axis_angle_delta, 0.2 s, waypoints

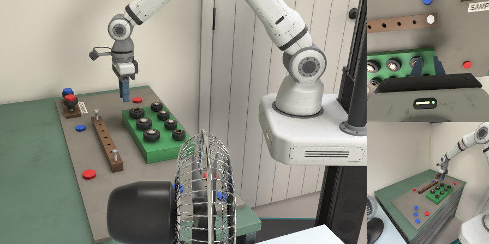R 624 14 113, 0 0 -100, 37 -93 0, 29. Camera 423 1285 658, 1 -89 -45, -100 -1 1

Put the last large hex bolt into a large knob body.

position: 5.1 1.2 -0.5; rotation: 0.27 -0.96 -0.05 0.3
